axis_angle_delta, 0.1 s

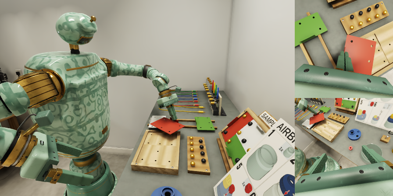R 292 -384 198, 53 52 -67, 70 -72 -1, 110. L 493 133 85, 35 -28 -89, -63 -77 0, 1. Base. Camera 542 -675 474, -22 92 -32, 98 20 -7

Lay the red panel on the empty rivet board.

right position: 0.0 0.0 0.0
left position: -3.2 -3.5 0.1; rotation: -0.02 0.01 1.00 22.0; gripper: 0.0
base: 0.0 0.0 0.0
